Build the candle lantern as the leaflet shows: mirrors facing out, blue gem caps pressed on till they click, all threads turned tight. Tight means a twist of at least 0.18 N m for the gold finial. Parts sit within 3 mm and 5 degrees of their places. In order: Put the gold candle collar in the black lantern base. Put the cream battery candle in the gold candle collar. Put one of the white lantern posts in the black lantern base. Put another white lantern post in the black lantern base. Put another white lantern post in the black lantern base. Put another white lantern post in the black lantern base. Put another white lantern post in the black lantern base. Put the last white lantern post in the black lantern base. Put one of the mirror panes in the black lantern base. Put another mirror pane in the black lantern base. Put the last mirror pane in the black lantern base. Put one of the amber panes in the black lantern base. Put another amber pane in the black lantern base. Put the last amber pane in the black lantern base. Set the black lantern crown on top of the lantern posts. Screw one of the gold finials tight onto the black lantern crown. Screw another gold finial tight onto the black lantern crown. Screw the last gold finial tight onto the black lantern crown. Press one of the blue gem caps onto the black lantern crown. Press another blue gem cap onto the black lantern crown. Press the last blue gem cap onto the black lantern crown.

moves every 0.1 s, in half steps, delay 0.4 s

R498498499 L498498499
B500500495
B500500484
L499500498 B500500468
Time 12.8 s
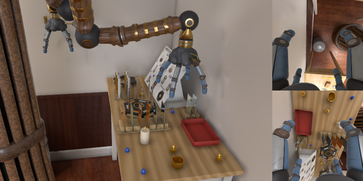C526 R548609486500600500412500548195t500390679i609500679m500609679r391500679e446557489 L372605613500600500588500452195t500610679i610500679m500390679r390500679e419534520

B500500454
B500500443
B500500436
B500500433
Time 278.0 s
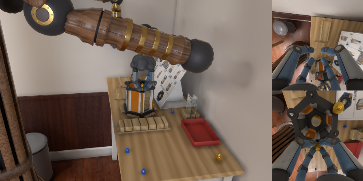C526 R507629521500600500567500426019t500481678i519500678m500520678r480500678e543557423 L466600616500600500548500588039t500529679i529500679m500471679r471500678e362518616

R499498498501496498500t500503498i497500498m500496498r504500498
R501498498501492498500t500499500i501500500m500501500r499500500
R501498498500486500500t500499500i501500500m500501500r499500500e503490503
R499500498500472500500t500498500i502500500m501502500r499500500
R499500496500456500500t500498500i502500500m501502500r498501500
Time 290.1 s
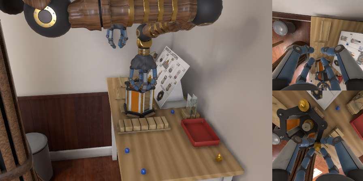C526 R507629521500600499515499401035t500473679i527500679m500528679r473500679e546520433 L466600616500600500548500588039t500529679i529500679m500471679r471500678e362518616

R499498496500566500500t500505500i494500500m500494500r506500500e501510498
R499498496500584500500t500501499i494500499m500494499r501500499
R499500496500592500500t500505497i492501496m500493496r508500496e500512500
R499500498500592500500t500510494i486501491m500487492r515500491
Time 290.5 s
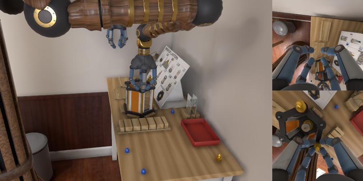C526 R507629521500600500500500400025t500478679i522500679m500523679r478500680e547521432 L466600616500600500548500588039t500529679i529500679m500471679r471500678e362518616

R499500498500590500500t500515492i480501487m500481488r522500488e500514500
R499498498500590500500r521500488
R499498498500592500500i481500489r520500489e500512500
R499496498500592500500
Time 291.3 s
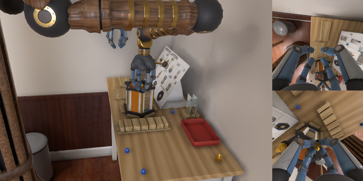C526 R507629521499600499402499479020t500481679i519500679m500520679r480500679e547526430 L466600616500600500548500588039t500529679i529500679m500471679r471500678e362518616

R499496498500590500500
R499498498500590500500e499516498
R499498498500592500500
R499496498500592500500e498518501
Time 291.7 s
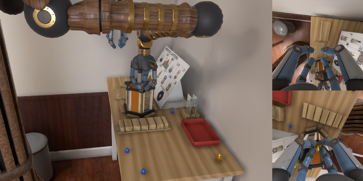C526 R507630521499600500412499548020t500481679i519500679m500520679r480500679e547530429 L466600616500600500548500588039t500529679i529500679m500471679r471500678e362518616

R499496498500590500500
R499498498500590500500e499522496
R499498498502592499500
R499496498501592498500e498522499
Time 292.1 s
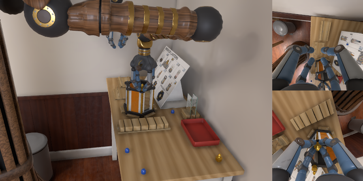C526 R507630521499600500465500594019t500481679i519499679m500520678r480500679e547533428 L466600616500600500548500588039t500529679i529500679m500471679r471500678e362518616

R499496498500590500500e498520499
R499498498500592500500
R499496498500594500500e498520499
R499496498502594499500
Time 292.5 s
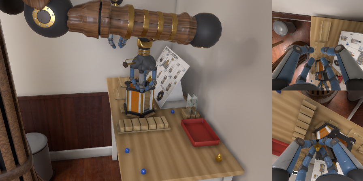C526 R507630521500600501534500594019t500481679i519499679m500520678r480500679e547538426 L466600616500600500548500588039t500529679i529500679m500471679r471500678e362518616

R499498498502594499500
R501496498500596500500e495528497
R501496498500596500500
R499498498500594500500m499482490r519499489e494528500
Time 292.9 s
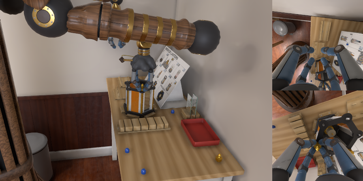C526 R507630521500600500588500548019t500481679i519499679m500520678r480500679e546543425 L466600616500600500548500588039t500529679i529500679m500471679r471500678e362518616

R499496498499594498500
R499498498501596498500e493530498
R499498496502574499500
R499496496500532500500
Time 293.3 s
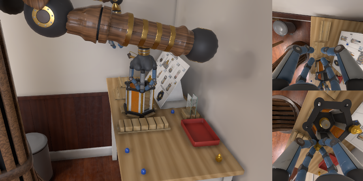C526 R507630521500600500597500476019t500481679i519500679m500520678r480500679e545550424 L466600616500600500548500588039t500529679i529500679m500471679r471500678e362518616

hold
hold
R499496496500500500500
hold
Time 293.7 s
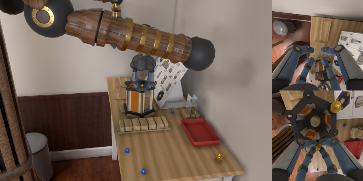C526 R507630521500600500566500425019t500481679i519500679m499520678r480499679e544555423 L466600616500600500548500588039t500529679i529500679m500471679r471500678e362518616

Rt500507497i490499495m500491496r510500495
R499496498500498500500t500501500i499500500m500499500r501500500
R499498496500494500500t500499500i501500500m500501500r499500500
R499498496502490499500t500498499i502500499m500501499r499500499
R499498496502480499500t500498499i502500499m500502499r498500499
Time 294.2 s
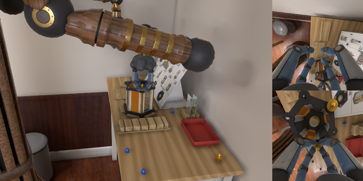C526 R507630521500600500566500425020t500481679i519500679m499520679r480499679e544555423 L466600616500600500548500588039t500529679i529500679m500471679r471500678e362518616

R499498498500464500500t500498499i502500499m500502499r497500499e504484505
R499498498500444500500t500495500i506500500m500506500r494500500
R499498498500422500500i505500500m501505500r495501500e505474509
R499498496500410500500
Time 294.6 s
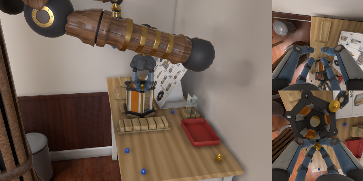C526 R507629521500600500572500431024t500478679i522500679m499522679r478499679e544554423 L466600616500600500548500588039t500529679i529500679m500471679r471500678e362518616

R499498496500406500500e506470507
R501498498500406500500
R501496498500406500500e503474510
R499498496500406500500
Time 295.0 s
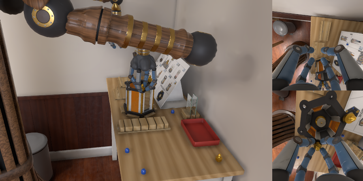C526 R507629521500600500598500480034t500473679i527500679m500527678r473500679e545548424 L466600616500600500548500588039t500529679i529500679m500471679r471500678e362518616

R499498496501406502500e502474508
R501498498501406502500
R499498498500406500500e502482506
R499500496500406500500e500480513
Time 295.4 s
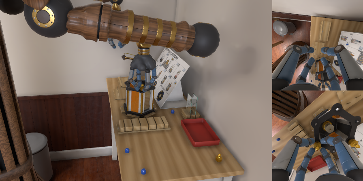C526 R507629521501600500586499551035t500473679i527500679m500528678r472500679e546542426 L466600616500600500548500588039t500529679i529500679m500471679r471500678e362518616

R499498498500406500500
R499498498500406500500e500484508
R499498496500406500500
R499498498500406500500e500480508
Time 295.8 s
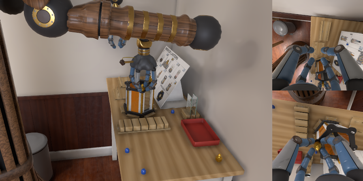C526 R507629521500600500529500596035t500473679i527500679m500528678r472500679e547536427 L466600616500600500548500588039t500529679i529500679m500471679r471500678e362518616

R499498498500406500500
R499498498500406500500e499484511
R499500496500406500500
R501498496500406500500e498486509
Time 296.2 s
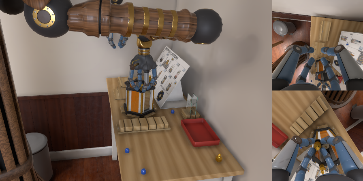C526 R507629521500600500457500590035t500473679i527500679m500528678r472500679e547532428 L466600616500600500548500588039t500529679i529500679m500471679r471500678e362518616

R501498498500406500500
R499498498500406500500e498490509
R499500496500406500500e498488509
R499498496500406500500
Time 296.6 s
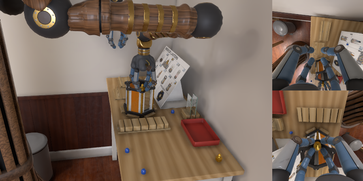C526 R507629521500600500408500538035t500473679i527500679m500528678r472500679e547528429 L466600616500600500548500588039t500529679i529500679m500471679r471500678e362518616

R499498496501406502500e500488506
R499498498501406502500
R499498498502406499500
R499498496502406499500e498492507
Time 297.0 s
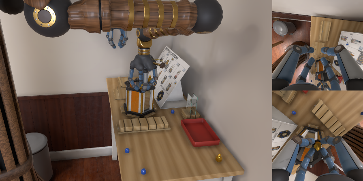C526 R507629521500600499406500466035t500473679i527500679m500528678r472500679e547525431 L466600616500600500548500588039t500529679i529500679m500471679r471500678e362518616

R501498496500406500500
R501498498500406500500e498492507
R499500498500408500500e497490511
R499498496500432500500
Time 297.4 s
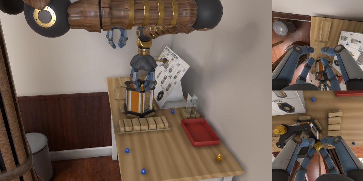C526 R507629521500600500453500412035t500473679i527500679m500528678r472500679e547523431 L466600616500600500548500588039t500529679i529500679m500471679r471500678e362518616

R499498496500470500500
R499500496
hold
hold
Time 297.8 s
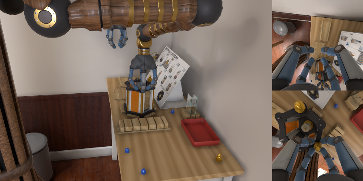C526 R507629521500600499516499401035t500473679i527500679m500528678r472500679e546520433 L466600616500600500548500588039t500529679i529500679m500471679r471500678e362518616

R499500498502504499500t500505500i496500500m500496500r505500500
R499500498502506499500
R499498496500518500500i495500500m500496500r505500500
R499498496500536500500t500505500i495500500m500496500r505500500
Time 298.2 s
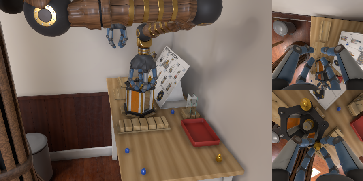C526 R507629521500600499519499402035t500473679i527500679m500528678r472500679e546520433 L466600616500600500548500588039t500529679i529500679m500471679r471500678e362518616

R501498496500558500500i495500500m500496500r505500500e500508500
R501498496500578500500t500505500i495500500m500496500r505500500
R499498498500590500500t500499500i500500499m500495500r501500500e501512498
R499500498500594500500t500509495i488500493m500489494r513499493
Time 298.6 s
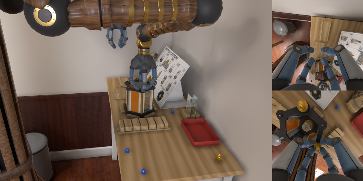C526 R507629521500600499503499400025t500478679i523500679m500523679r478500679e547521432 L466600616500600500548500588039t500529679i529500679m500471679r471500678e362518616

R499500496500594500500t500517490i475500485m499477486r524499485e502514499
R499500498500594500500t500524485i466500478m499469478r533499477
R499498498500594500500i468501479r532499478e500512500
R499496496500594500500r531499479
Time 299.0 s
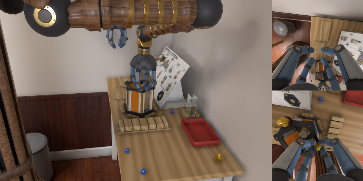C526 R507629521500600499441499419022t500479679i521500679m501521679r480501679e547523431 L466600616500600500548500588039t500529679i529500679m500471679r471500678e362518616

R499496496499594498500
R499496498500594500500i469500480e499514502
R499496498500594500500
R499496498500594500500
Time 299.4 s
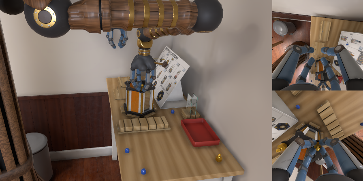C526 R507630521499600500402499480019t500481678i519500678m500520678r481500678e547526430 L466600616500600500548500588039t500529679i529500679m500471679r471500678e362518616

R499496498500594500500e499516498
R499496498500594500500
R499496498500594500500e499516498
R499496498502596499500
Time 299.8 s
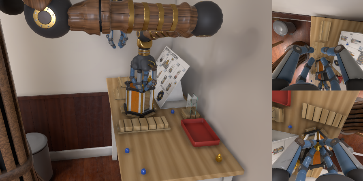C526 R507630521500600500414500551019t500481678i519500678m500519678r481500678e547530429 L466600616500600500548500588039t500529679i529500679m500471679r471500678e362518616

R499496498502596499500e499520496
R499496498500594500500
R499496498500594500500e499522496
R499496498502594499500
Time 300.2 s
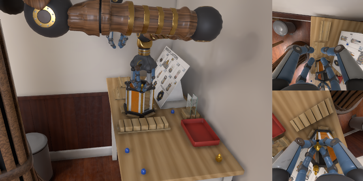C526 R507630521500600500470500596019t500481678i519500678m500519678r481500678e547533428 L466600616500600500548500588039t500529679i529500679m500471679r471500678e362518616

R499496498502594499500e498522494
R499496498500588500500
R499496498500574500500e498514501
R499496498502562499500
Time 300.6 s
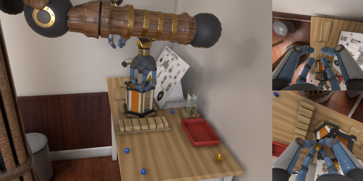C526 R507630521500600500542500591019t500481678i519500678m500519678r481500678e547538426 L466600616500600500548500588039t500529679i529500679m500471679r471500678e362518616

R499496498502558499500
R499496498500558500500
R501496498500558500500r531497479e498516499
R499496498502558499500
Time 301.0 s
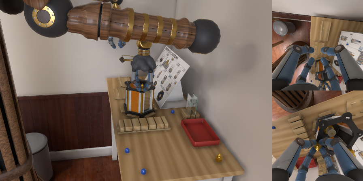C526 R507630521500600500585500552019t500481678i519499678m501519678r481501678e546542426 L466600616500600500548500588039t500529679i529500679m500471679r471500678e362518616

R499496498501558498500e498512501
R499496498500558500500
R501496498500558500500i469503479m496471480r530495480
R501496498500550500500e496512501
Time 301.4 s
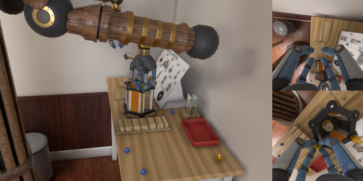C526 R507630521500600500600500510019t500481678i520499678m502519678r481501678e546546425 L466600616500600500548500588039t500529679i529500679m500471679r471500678e362518616

R501498498499526498500
R501498498499508498500
R501496498i469504479m494471480r530493480
hold
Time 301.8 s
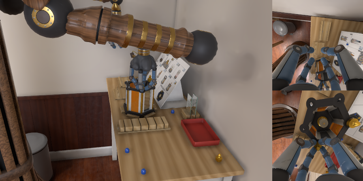C526 R507630521500600500595500468019t500481678i520498678m503519678r482502678e545549424 L466600616500600500548500588039t500529679i529500679m500471679r471500678e362518616

hold
R501496498502512499500i469505479r530492480
R501496498502522499500
R501496498500516500500
hold
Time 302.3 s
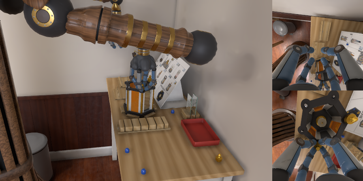C526 R507630521500600500594500466019t500481678i520498678m503519678r482502678e545549424 L466600616500600500548500588039t500529679i529500679m500471679r471500678e362518616

hold
Rt500512494i483503491m496484491r516496491
Rt500499500i499500500m500499500r501500500
R501494498i501500500m500501500r499500500
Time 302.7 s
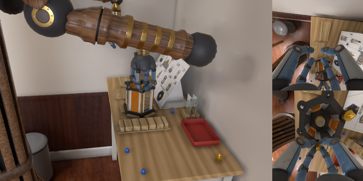C526 R507630521500600500590500456019t500481678i520498678m502519678r482501678e545551424 L466600616500600500548500588039t500529679i529500679m500471679r471500678e362518616

Rt500499500i501500500m500501500r499500500
Rt500499499i502501499m500502499r499500499
R499494498t500499499i502501499m500502499r499500499
R499476496t500493499i508501500m499508500r492499499
R500454494499498498500t500492499i507501500m498508501r491498499
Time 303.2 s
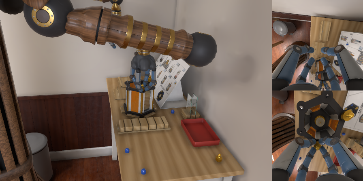C526 R507629521500600500590500456024t500478680i522497679m502521679r479502679e545550424 L466600616500600500548500588039t500529679i529500679m500471679r471500678e362518616

R509432487500494500500t500494500i505501501m498506501r493498500e509460495
R518422478500486500500t500498500i502501500e513450480
R534446461500476500500e511464459
R550484443498466501500e508484437
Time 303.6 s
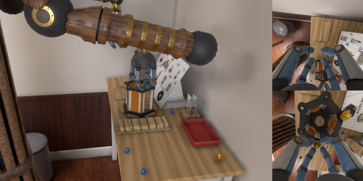C526 R507624520501600500590499456036t500472678i527499678m502527678r473501678e546548424 L466600616500600500548500588039t500529679i529500679m500471679r471500678e362518616

R566516428498456501500e505498417
R576534419500450500500e500500408
R577542417500446500500e496502403
R577542417500446500500e492500409
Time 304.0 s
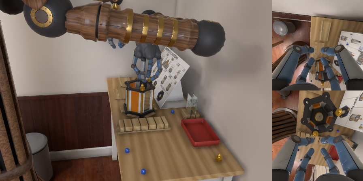C526 R514613513501600500596499473040t500470679i529499678m500529679r470500678e548540414 L466600616500600500548500588039t500529679i529500679m500471679r471500678e362518616

R578540418500446500500e488502416
R578540418500446500500e485500423
R577540417500446500500e483498430
R579540416499448498500e482496432
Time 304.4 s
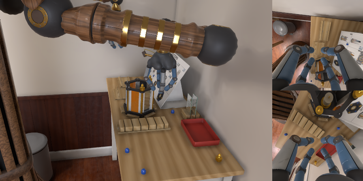C526 R531622495500600501599500514040t500470679i529499678m500529679r470500678e547540392 L466600615500600500548500588039t500529679i529500679m500471679r471500678e362518616

R577540417499448498500e482496441
R578540418499446498500e482498447
R577540421499446498500e483502457
R574540420500448500500e485502465
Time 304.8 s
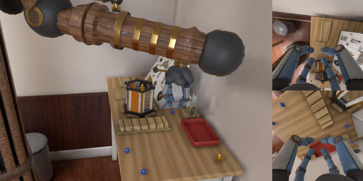C526 R549631477500600501585500553040t500470679i529499678m500529679r470500678e543539374 L466600615500600500548500588039t500529679i529500679m500471679r471500678e362518616

R573540422500450500500
R570540425499450498500
R567542430499452498500e489514483
R562546434499456498500e493510492
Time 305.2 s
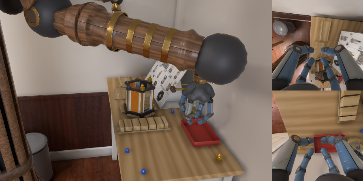C526 R567641458499600501556500583040t500470679i529499678m500529679r470500678e538539362 L466600615500600500548500588039t500529679i529500679m500471679r471500678e362518616

R552546443499464498500
R539544455499472498500
R522528477499484498500
R507512494499494498500
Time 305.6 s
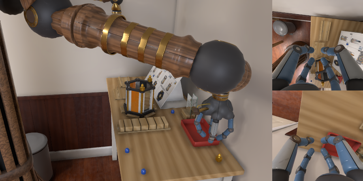C526 R582651442499600501522500597040t500470679i529499678m500529679r470500678e536541357 L466600615500600500548500588039t500529679i529500679m500471679r471500678e362518616

R498502501
R496500501
hold
hold
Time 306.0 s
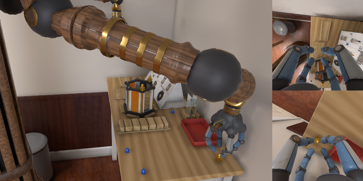C526 R588658436499600500509500600040t500470679i529499678m500529679r470500678e535545357 L466600615500600500548500588039t500529679i529500679m500471679r471500678e362518616

hold
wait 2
R496496501
hold
hold
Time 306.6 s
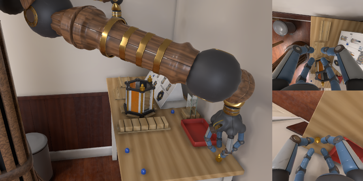C526 R588659436499600500509500600040t500470679i529499678m500529679r470500678e535545357 L466600615500600500548500588039t500529679i529500679m500471679r471500678e362518616

hold
R498512501
R496528501499498498500
R496536501
R498538499e503522516
R498534499e503518516
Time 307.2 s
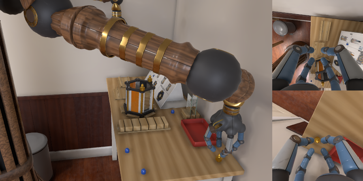C526 R588659436499600500509500600040t500470679i529499678m500529679r470500678e535546357 L466600615500600500548500588039t500529679i529500679m500471679r471500678e362518616

R498526501
R498512501
R498502499
hold
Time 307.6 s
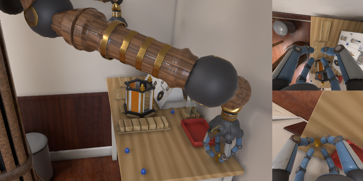C526 R588667436500600500508500600040t500470679i529499678m500529679r470500678e535550359 L466600615500600500548500588039t500529679i529500679m500471679r471500678e362518616

hold
Rt500502500i498501500m500498500r502500500
R500496500t500504500i496501500m500495500r504500500
Rt500504500
